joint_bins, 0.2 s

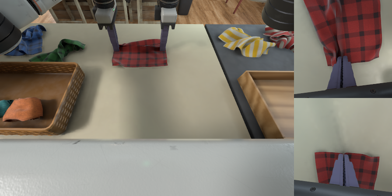R joints 103 2 -116 42 -62 83 -54, 607 -72 796, 0 0 -100, -100 1 0, 2. L joints 92 15 -85 52 87 -95 -53, 606 141 796, 0 1 -100, -100 0 0, 2. Torso joints 193. Base. Head 0 60. Camera 137 0 1145, 50 0 -87, 0 -100 0

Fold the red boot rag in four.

133 129 130 130 129 132 129 0 132 129 130 130 129 123 130 0 128 128 128 128 128 128
